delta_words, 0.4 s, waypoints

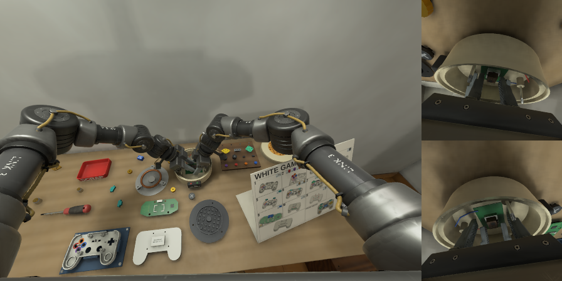R -85 671 415, -41 91 -5, 12 0 -99, 64. L -103 663 412, 57 82 7, -12 0 99, 32. Base. Camera 700, -1 76 65, 100 2 0

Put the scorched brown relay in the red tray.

R left 1 down 13 tipaway 0 L right 0 tipaway 0 close 32 B500500500
